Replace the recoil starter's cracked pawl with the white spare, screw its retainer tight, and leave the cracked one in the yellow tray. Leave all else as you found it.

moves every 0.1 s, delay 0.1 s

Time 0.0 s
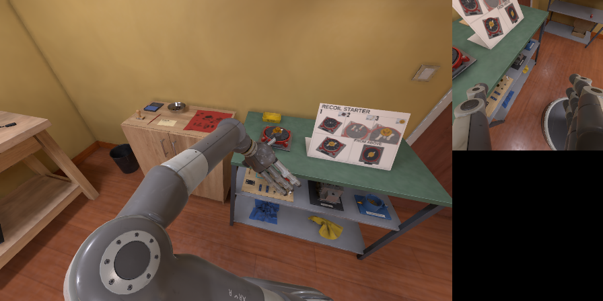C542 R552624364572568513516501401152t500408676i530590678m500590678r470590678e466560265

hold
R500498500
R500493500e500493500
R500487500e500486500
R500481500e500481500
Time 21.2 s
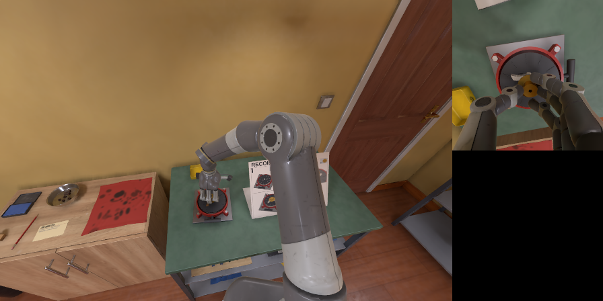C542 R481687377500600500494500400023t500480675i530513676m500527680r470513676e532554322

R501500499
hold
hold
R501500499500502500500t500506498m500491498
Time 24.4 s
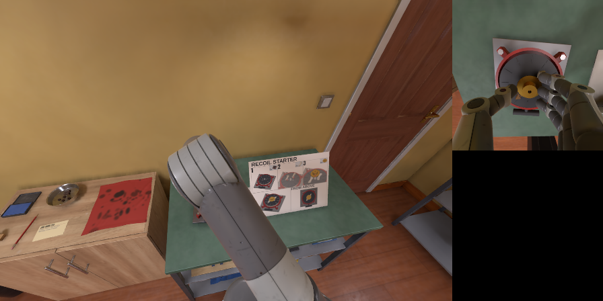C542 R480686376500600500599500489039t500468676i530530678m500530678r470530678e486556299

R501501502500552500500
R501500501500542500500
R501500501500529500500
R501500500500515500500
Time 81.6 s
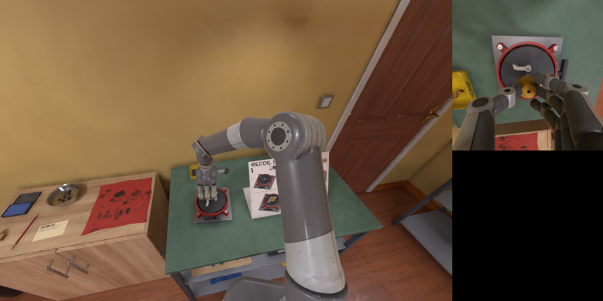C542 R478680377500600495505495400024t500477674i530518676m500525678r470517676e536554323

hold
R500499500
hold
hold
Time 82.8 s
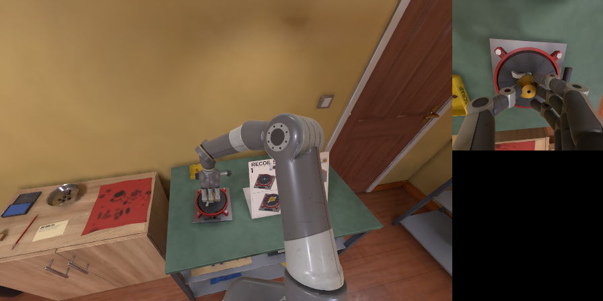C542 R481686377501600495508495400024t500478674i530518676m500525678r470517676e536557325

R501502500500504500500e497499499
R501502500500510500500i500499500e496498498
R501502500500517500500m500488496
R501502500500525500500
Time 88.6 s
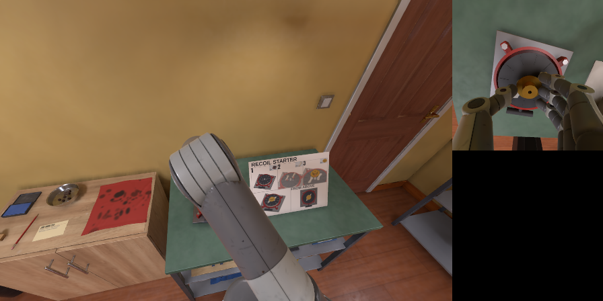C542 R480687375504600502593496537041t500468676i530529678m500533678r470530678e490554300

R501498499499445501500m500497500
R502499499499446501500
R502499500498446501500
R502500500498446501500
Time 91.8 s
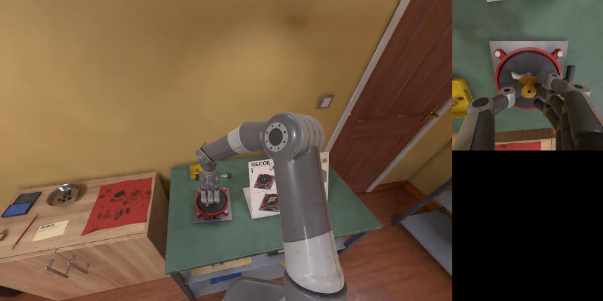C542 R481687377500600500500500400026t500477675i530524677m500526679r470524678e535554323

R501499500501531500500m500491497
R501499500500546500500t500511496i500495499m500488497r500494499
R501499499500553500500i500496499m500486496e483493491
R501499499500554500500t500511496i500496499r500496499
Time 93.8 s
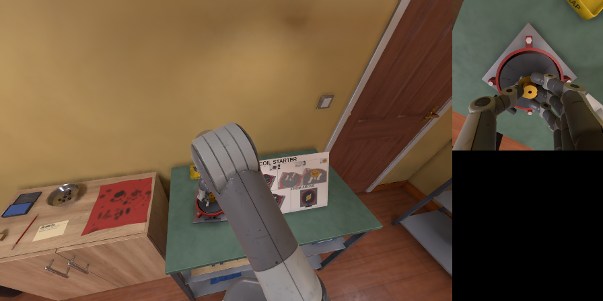C542 R480687375500600500584500554022t500481674i530514675m500527679r470514675e496552303

R500500502500557500500
R500501502500557500500
R501501502500556500500
R501501502499556500500
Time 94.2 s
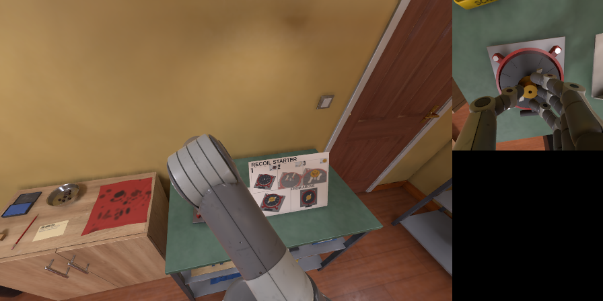C542 R480687376500600500598500480022t500481674i530514675m500527679r470514675e489555300

R501501501499556500500
R502501501500556500500t500512495i500499500m500483495r500499500
R502500500501547500500
R501501500500533500500
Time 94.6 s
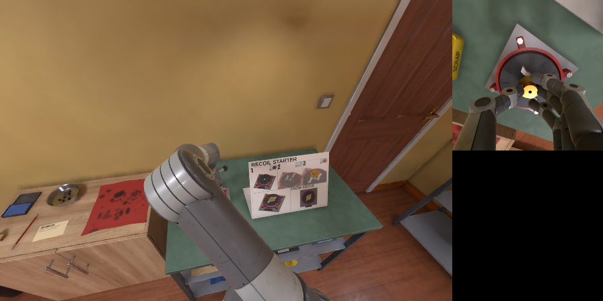C542 R480687377500600500548500413022t500481674i530513675m500527679r470513675e480561296

R501501500500519500500
hold
hold
R500500499500497500500t500511496m500484496
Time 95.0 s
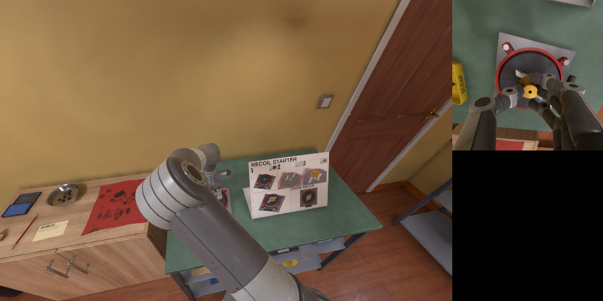C542 R481687377500600500526500403022t500481674i530513675m500527679r470513675e476563295

R499500499500495500500t500505498m500493498
R499500499500491500500t500499500m500501500
R499500499501487500500t500498500i500502500m500502500r500502500
R499501499501481500500t500497500i500504500m500503500r500504500
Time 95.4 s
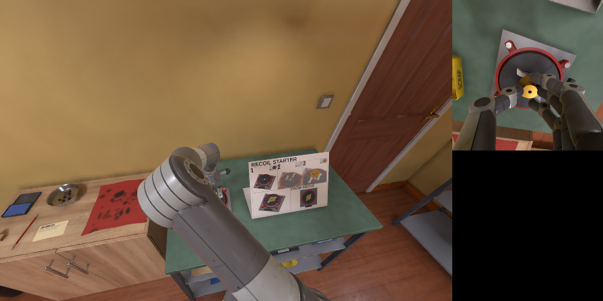C542 R480687377500600500536500407025t500480674i530513675m500528679r470513675e477563295

R500501499500473500500t500496500i500505500m500504500r500505500
R501500500500460500500t500491501i500512502m500508500r500512502
R500500500500450500500t500490501i500512502m500508500r500512502
R500500499500446500500t500493501i500510502m500507499r500510502
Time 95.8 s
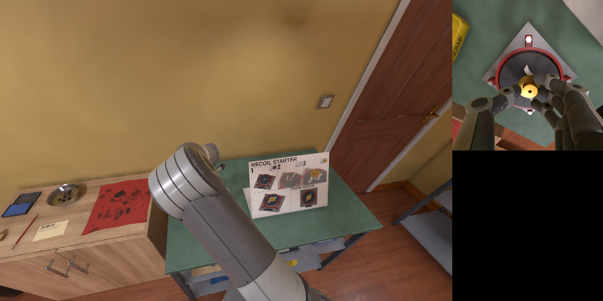C542 R480687377500600500584500445038t500472675i530523677m500533679r470523676e484558298

R499500498500446501500i500506501m500503499r500506501
R500499498500446501500m500496500
R501499498500446500500t500499500i500502501m500494500r500502501
R501500498500446500500t500499500
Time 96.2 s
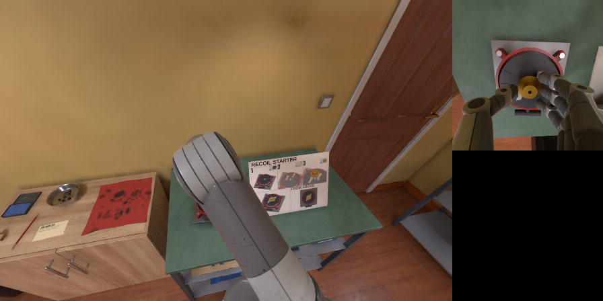C542 R480687376500600500599500517042t500469676i530529677m500535678r470529677e491554301

R500500498500446501500m500497500
R501500499500446500500
R502499499500446500500
R502499499500446500500e517497508
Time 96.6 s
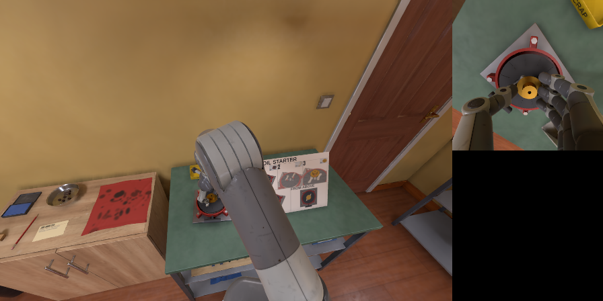C542 R480687375500600500543500590039t500468676i530530678m500531678r470530678e503550306

R502500499500445500500
R502500500500445500500
R502500501499446500500
R502500501499446500500
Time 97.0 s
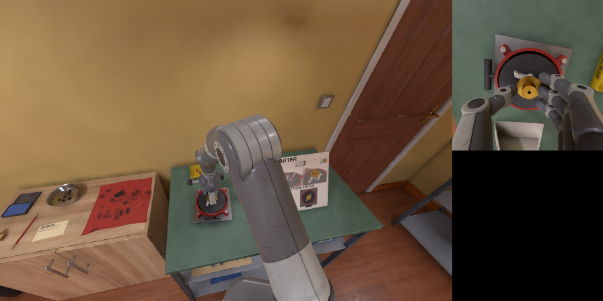C542 R481687375500600500460500592039t500468676i530530678m500530678r470530678e510549310

R502500501500446501500
R502499501500446501500
R501499502500446500500
R500500502500446500500
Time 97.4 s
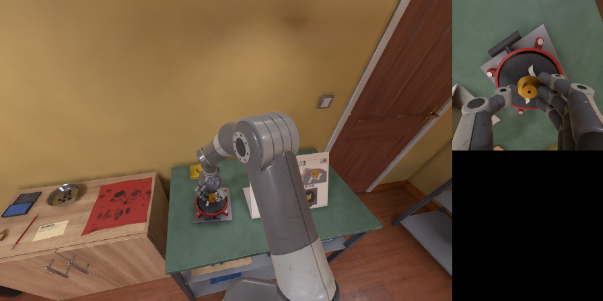C542 R482687376500600500408500540039t500468676i530530678m500530678r470530678e517549313

R500501502500446500500
R501500502500446500500
R500500501500446500500e512504507
R499500501500446500500
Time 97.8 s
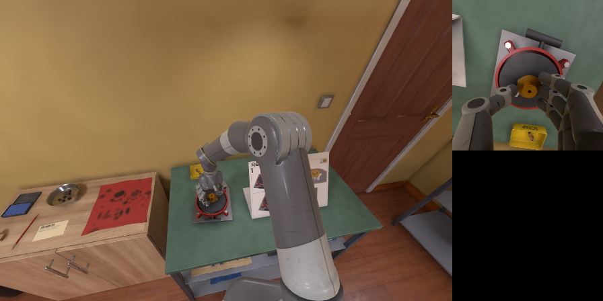C542 R482687376500600500409500458039t500468676i530530678m500530678r470530678e525551317

R498500501500446500500
R499500501500446500500
R499500501500448500500
R498500501500458500500
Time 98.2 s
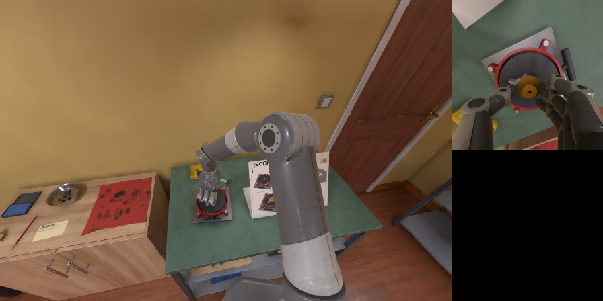C542 R481687377500600500471500404039t500468676i530530678m500530678r470530678e531553321

R499500500500471500500
R500500500500485500500
hold
hold
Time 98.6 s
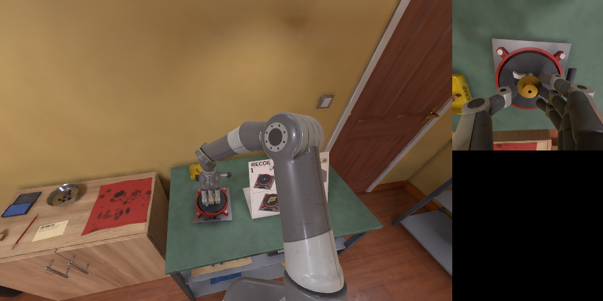C542 R481687377500600500509500400039t500468676i530530678m500530678r470530678e535555323

R500500500500502500500t500504500i500495500m500496500r500496500
R500500500500503500500t500511500i500488500m500488500r500488500
R500500500500504500500t500511500i500488500m500488500r500488500
R501500500500505500500t500499500i500500499m500499500r500500499
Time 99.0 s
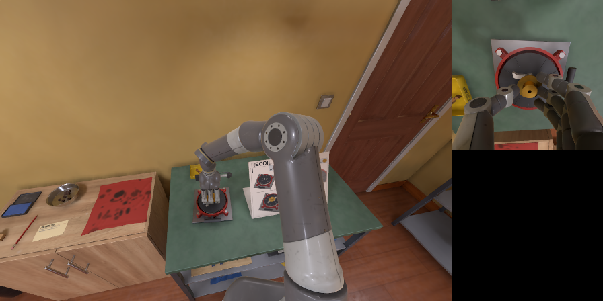C542 R481687377500600500506500400030t500474676i530523678m500527679r470523678e534555323

R501500501500509500500t500501499i500502499m500498498r500502499
R500501501500516500500t500507496i500500498m500495497r500500498
R500500501501532500500t500513495i500495498m500491497r500495498
R501500500501547500500t500511495
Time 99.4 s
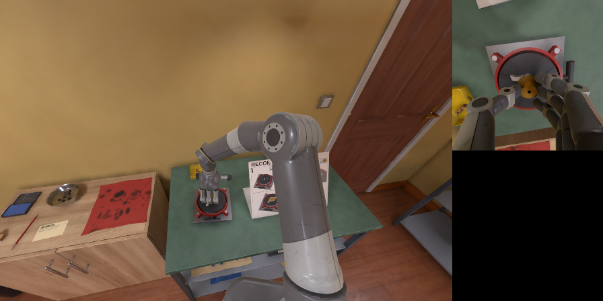C542 R481687377500600500484500401025t500478674i530521677m500527678r470522677e533554322

R502500499500553500500t500511497i500493499m500488497r500494499
R502499498500554500500t500510497
R501499498500554500500m500487497r500496500
R500500497500553500500t500510497i500497500m500486497r500497500
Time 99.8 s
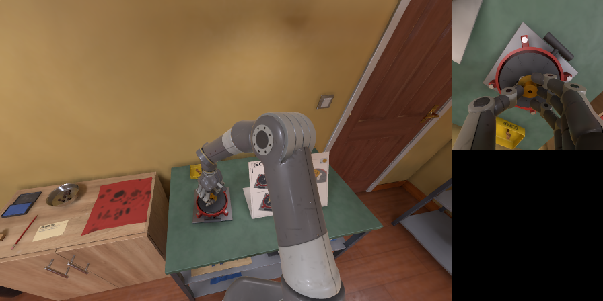C542 R482687377500600500412500453022t500481674i530514676m500527678r470515676e526551318

R500500498500554500500t500511496m500486496
R500500497500556500500t500512496i500498499m500485496r500498499e480496490
R499500497500556500500r500498500
R498500498500556500500i500498500
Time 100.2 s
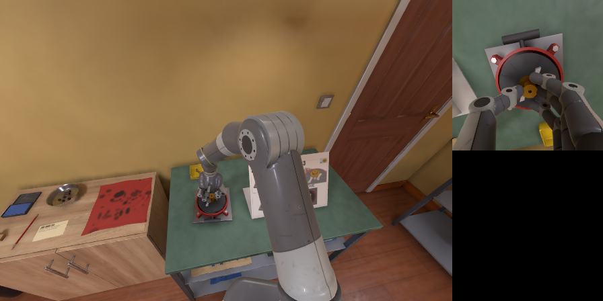C542 R482687376500600500407500537022t500481674i530511675m500526678r470513675e518549314

R498500498500556500500i500499500r500499500
R497500499500556500500
R497500499500556500500
R497500500500556500500
